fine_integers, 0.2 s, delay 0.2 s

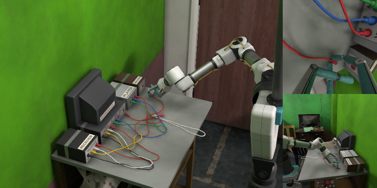R 714 -436 11, 54 -29 -79, 69 -37 61, 40, tips 0 53 154, 12 7 200, -11 6 199. Base. Camera -83 1517 1454, 34 -76 -56, -92 -40 -1
71409,-43576,1071,21771,13050,4530,4031,0,5336,15405,1157,672,19976,-1124,638,19934,0,0,0

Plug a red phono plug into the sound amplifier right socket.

71731,-43440,881,22626,11113,3860,4039,0,5334,15402,1126,618,19987,-1108,669,19999,-8,-7,3
